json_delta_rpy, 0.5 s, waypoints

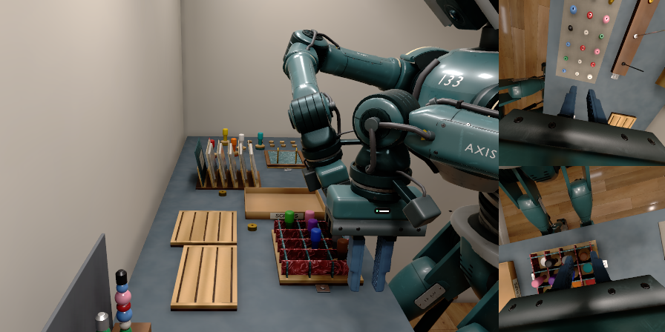R 300 108 119, -36 -1 -93, -2 100 0, 32. L 331 363 152, 1 0 -100, 100 1 1, 20. Base. Camera 495 853 466, -2 -95 -32, -100 2 2

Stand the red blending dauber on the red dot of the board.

{"right": {"position": {"x": -0.2, "y": 0.2, "z": -0.4}, "rotation": {"roll": -0.1, "pitch": -0.4, "yaw": 0.0}}, "left": {"position": {"x": -0.5, "y": 0.2, "z": 0.0}, "rotation": {"roll": 0.2, "pitch": 0.6, "yaw": 0.0}}, "base": {"forward": -1.0, "left": -17.0, "turn_left": 2.7}}
